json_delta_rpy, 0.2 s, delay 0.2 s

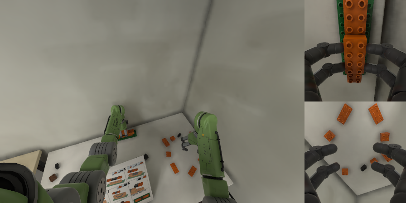R 462 -178 940, 0 0 -100, 0 100 0, 55, tips 18 -35 135, 18 35 135, -18 35 135, -18 -35 135. L 598 299 789, 1 0 -100, 92 39 1, 28, tips 19 21 129, 18 -23 130, -18 -22 129, -18 21 129. Base. Camera 116 11 1614, 72 9 -69, 13 -99 0

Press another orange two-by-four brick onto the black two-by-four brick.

{"right": {"grip": 0.44}, "left": {"position": {"x": -1.0, "y": 1.4, "z": 15.8}, "grip": 0.28, "thumb": {"thumb_x": 0.0, "thumb_y": 2.5, "thumb_z": 0.1}, "index": {"index_x": 0.0, "index_y": -1.5, "index_z": 0.1}, "middle": {"middle_x": 0.0, "middle_y": -1.5, "middle_z": 0.1}, "ring": {"ring_x": 0.0, "ring_y": 2.2, "ring_z": 0.1}}}
